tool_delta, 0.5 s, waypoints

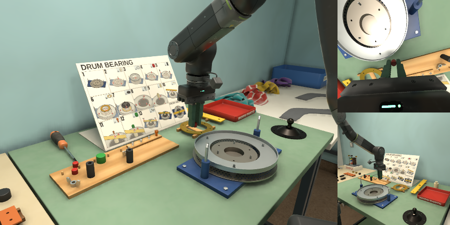R 89 284 696, 0 100 -1, -84 0 -54, 15. Base. Camera 1239, 1 34 94, 100 -2 0

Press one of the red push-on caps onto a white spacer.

R511450534500500477485 B500500500
